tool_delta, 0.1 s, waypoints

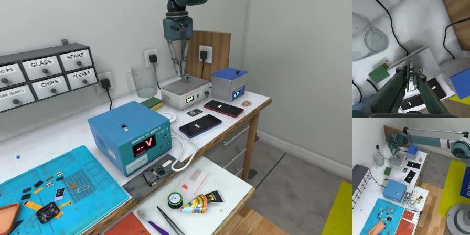R 0 277 870, 0 100 0, 98 0 20, 8. Camera 412, -3 52 86, 100 6 0

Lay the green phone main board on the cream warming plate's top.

R500500504500500501492
